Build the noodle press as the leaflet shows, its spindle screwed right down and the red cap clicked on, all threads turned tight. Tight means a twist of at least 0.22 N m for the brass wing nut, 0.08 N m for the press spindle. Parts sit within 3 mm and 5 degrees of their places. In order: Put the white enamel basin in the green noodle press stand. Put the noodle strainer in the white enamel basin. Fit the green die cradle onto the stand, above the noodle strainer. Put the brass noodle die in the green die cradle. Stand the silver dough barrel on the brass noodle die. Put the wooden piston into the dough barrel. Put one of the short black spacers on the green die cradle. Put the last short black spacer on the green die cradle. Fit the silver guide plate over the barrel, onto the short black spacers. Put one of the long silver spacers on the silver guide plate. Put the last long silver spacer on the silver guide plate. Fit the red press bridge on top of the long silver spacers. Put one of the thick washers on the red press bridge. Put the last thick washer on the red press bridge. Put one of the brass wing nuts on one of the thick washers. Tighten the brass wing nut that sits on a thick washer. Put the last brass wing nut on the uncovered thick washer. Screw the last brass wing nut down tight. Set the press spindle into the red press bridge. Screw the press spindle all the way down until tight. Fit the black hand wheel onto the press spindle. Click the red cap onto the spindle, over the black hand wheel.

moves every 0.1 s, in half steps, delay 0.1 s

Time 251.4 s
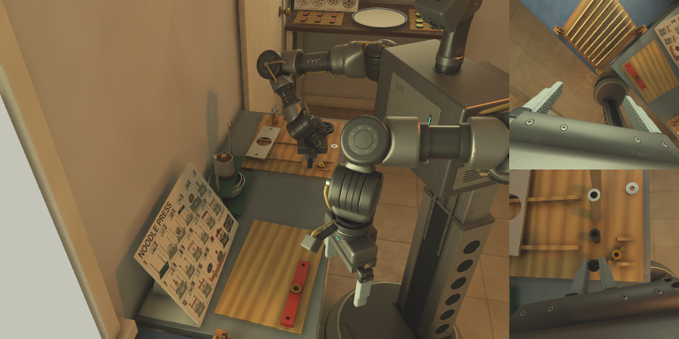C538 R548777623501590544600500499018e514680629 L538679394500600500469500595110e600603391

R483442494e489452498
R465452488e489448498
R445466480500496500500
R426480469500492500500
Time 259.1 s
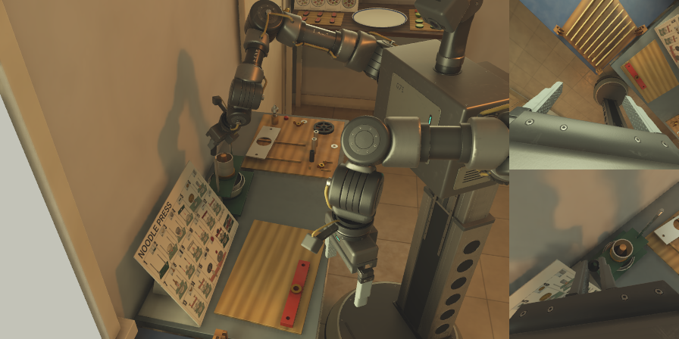C538 R461721568456581538565500576018e505627586 L538679394500600500469500595110e600603391

hold
R499502496
R500502496
R501504497
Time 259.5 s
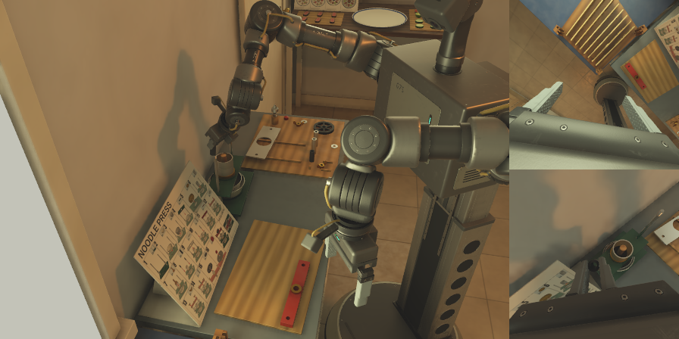C538 R461721568456581539566499575018e505627585 L538679394500600500469500595110e600603391

R502506499
hold
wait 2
R498502501
R494500502
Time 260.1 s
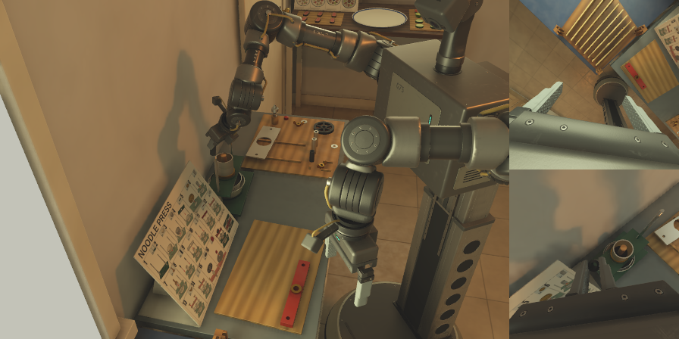C538 R461721568455581539566500575018e505628585 L538679394500600500469500595110e600603391

hold
R496500500
R500500496
R502502495
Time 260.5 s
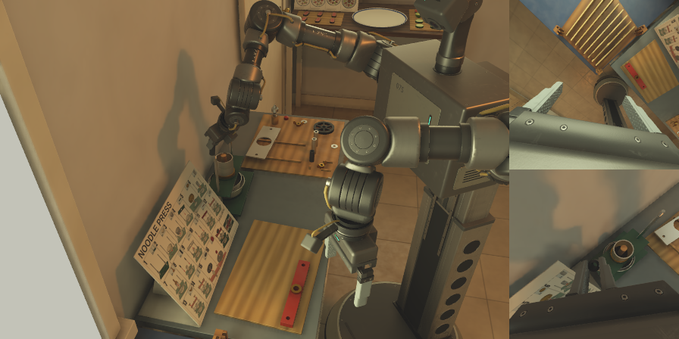C538 R460721568456581539566500576018e505628585 L538679394500600500469500595110e600603391

R505502496
R506502498
R506502500
R505502502
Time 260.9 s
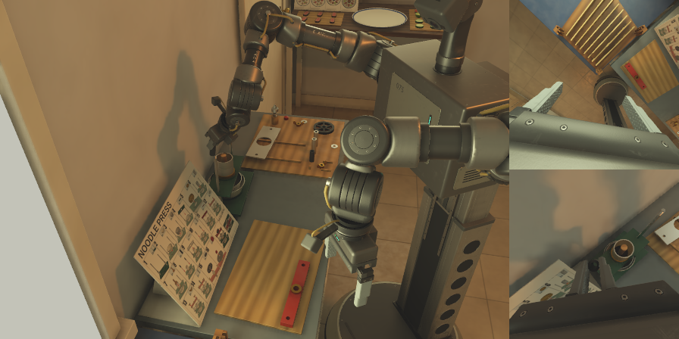C538 R461721567456581539566500576018e505628585 L538679394500600500469500595110e600603391

R504502505
R502502506500500500500
R500502506
R498502507
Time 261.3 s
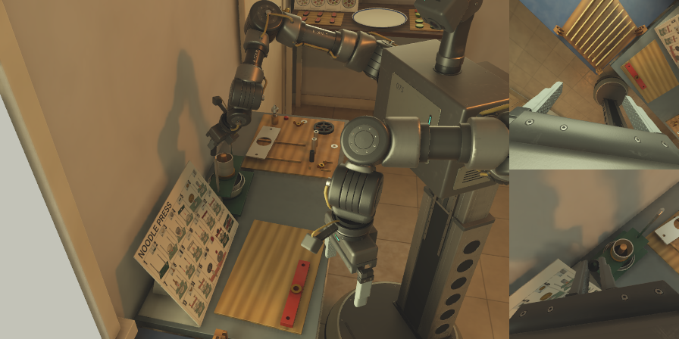C538 R461721567455581538565500576018e505627586 L538679394500600500469500595110e600603391

R497502508
R495502504
R496504501
R499506496
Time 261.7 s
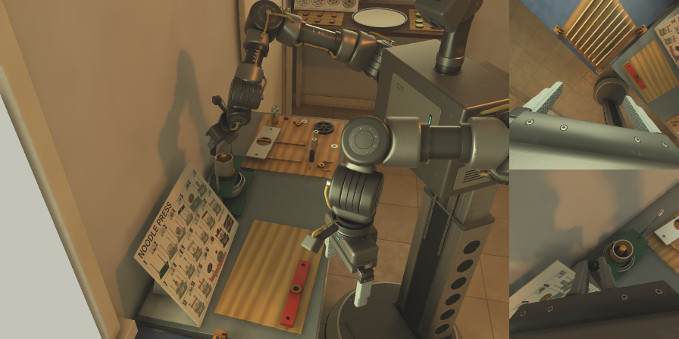C538 R461721568456581538566500576018e505628586 L538679394500600500469500595110e600603391

hold
hold
R499502498
R499498498
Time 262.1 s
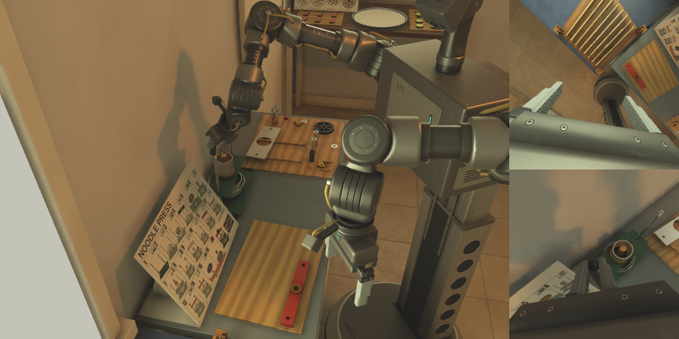C538 R461721568455580539566500575018e505628585 L538679394500600500470500595110e600603391

hold
hold
R502498499
hold
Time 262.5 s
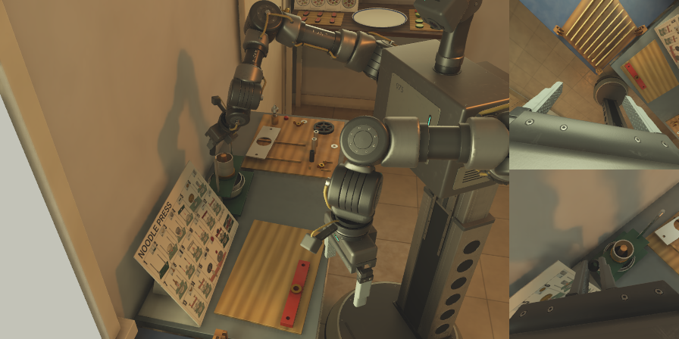C538 R461721568456581539566500576018e505627586 L538679394500600500469500595110e600603391

hold
hold
R500502500
R500504500
R500506500
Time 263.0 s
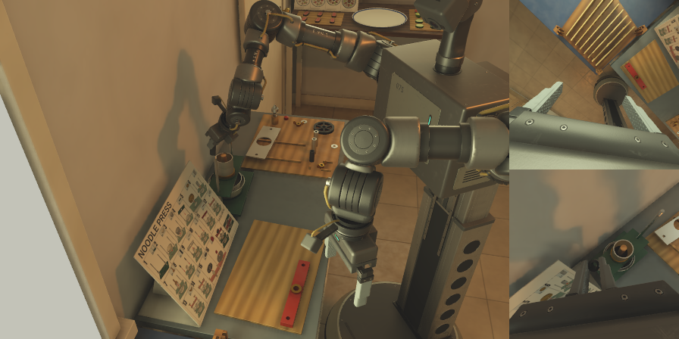C538 R461721568456581539566500576018e505627586 L538679394500600500469500595110e600603391

hold
hold
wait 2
R501506502
hold
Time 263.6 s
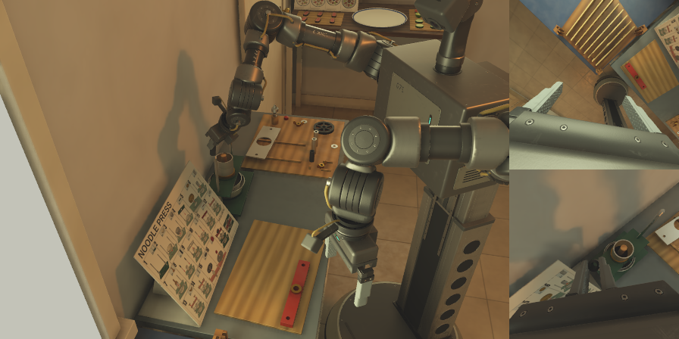C538 R461721568455581539566500576018e505628586 L538679394500600500469500595110e600603391

R502504499
hold
R497504499
hold
R498506501
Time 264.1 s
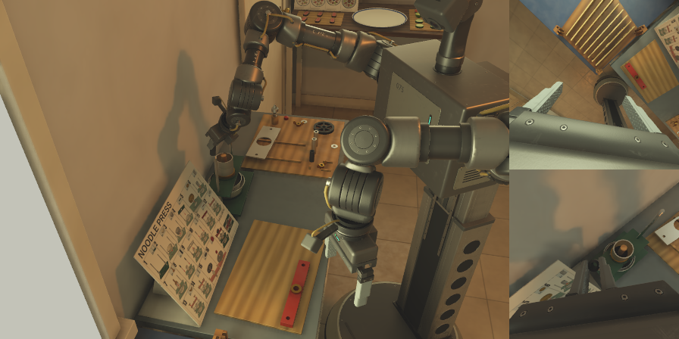C538 R461721568456581539566500575018e505628585 L538679394500600500469500595110e600603391

hold
R497504503
hold
R500504504
hold
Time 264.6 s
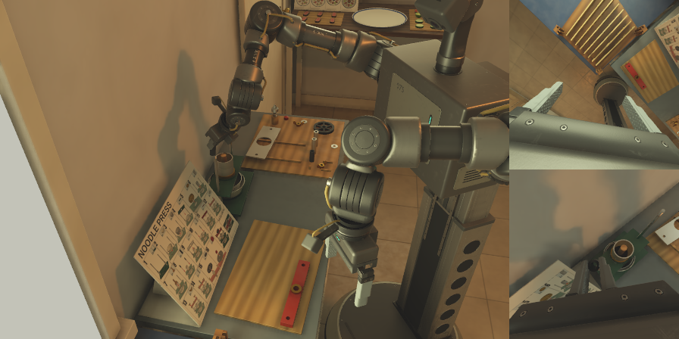C538 R461721568456581538565500576018e505628586 L538679394500600500469500595110e600603391

R502506506
R503504503
hold
R505504502
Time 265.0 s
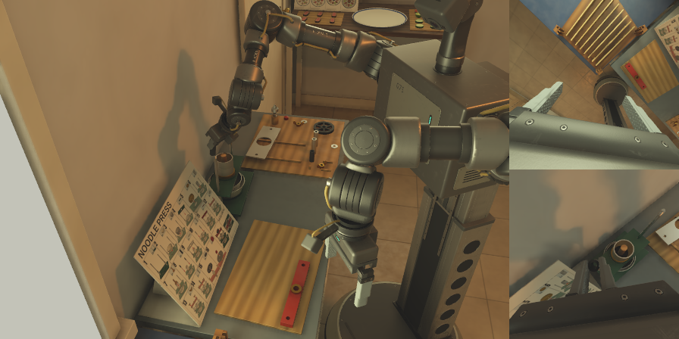C538 R461721568455581538565501576018e505628586 L538679394500600500469500595110e600603391

R504506500
R503504497
hold
R499504496
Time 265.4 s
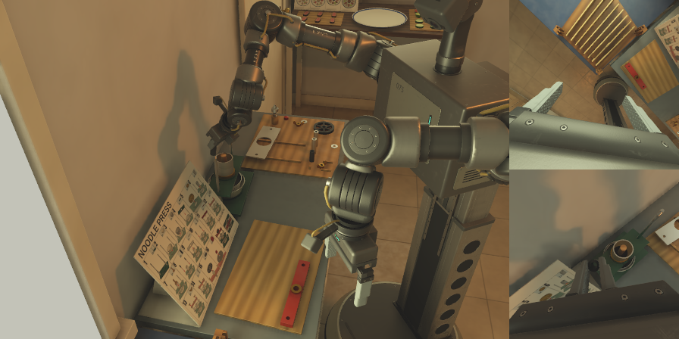C538 R461721568455580539566500576018e505628585 L538679394500600500469500595110e600603391

R497506497
R496504495
R495504493
R492506497
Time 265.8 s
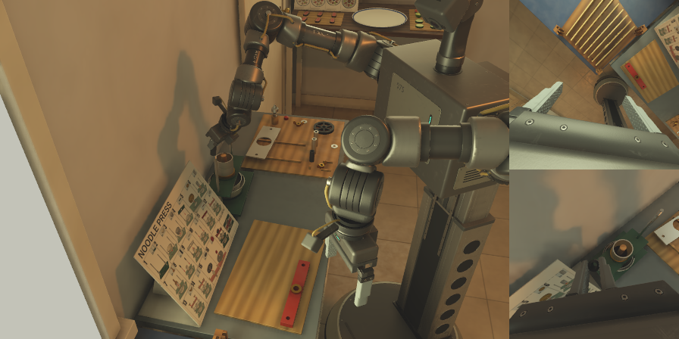C538 R461721568456581539566500575018e505628585 L538679394500600500470500595110e600603391

R494504500
R494504502
R493504505
R497504508
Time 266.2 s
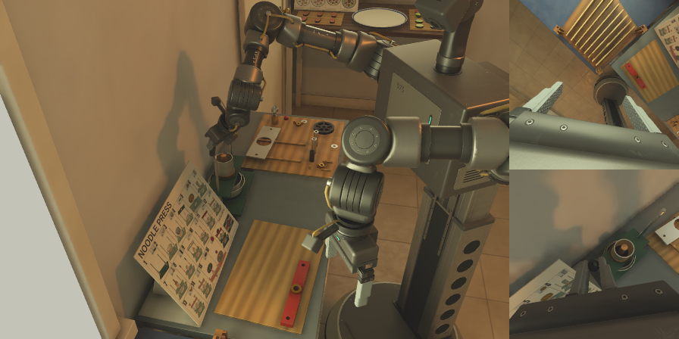C538 R460721567456581539565500576018e505628585 L538679394500600500469500595110e600603391

R497504510
R499506509
R502504510
R504504509
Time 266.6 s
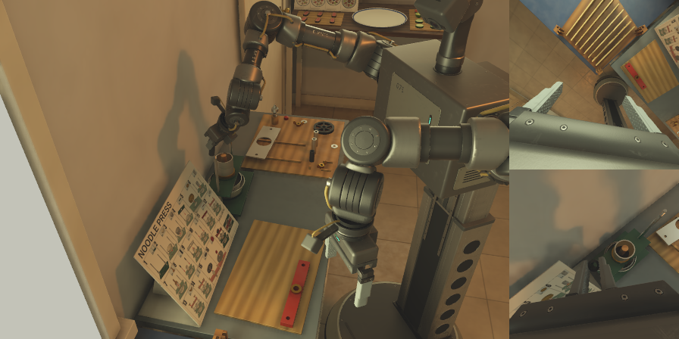C538 R460721568455581538565501576018e505628586 L538679393500600500469500595110e600603391

R505506509
R505504507
R507504506
R506506504
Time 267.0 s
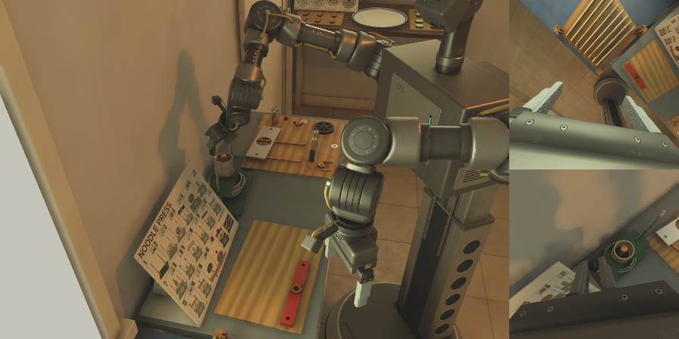C538 R460721568455581538565501576018e505628587 L538679393500600500469500595110e600603391

R507504502
hold
R504504499
R502504495
